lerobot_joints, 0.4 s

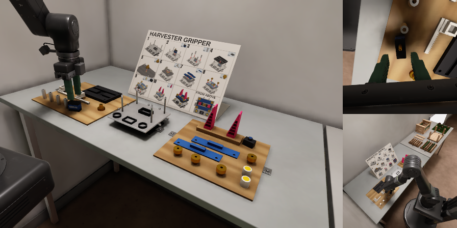R joints -17 38 105 0 38 -84, 466 52 69, 0 0 -100, 98 19 -1, 38. Torso joints 485. Base. Camera -116 -477 399, 85 24 -47, 31 -95 7
{"j1.pos": -16.5, "j2.pos": 38.1, "j3.pos": 104.6, "j4.pos": -0.2, "j5.pos": 37.6, "j6.pos": -84.1, "grip.pos": 35, "t1.pos": 485.2, "forward.pos": 0.0, "left.pos": 0.0, "turn_left.pos": 0.0}

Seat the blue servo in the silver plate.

{"j1.pos": -17.4, "j2.pos": 38.7, "j3.pos": 104.3, "j4.pos": 0.2, "j5.pos": 37.2, "j6.pos": -83.6, "grip.pos": 35, "t1.pos": 485.2, "forward.pos": 0.1, "left.pos": 0.0, "turn_left.pos": 0.0}
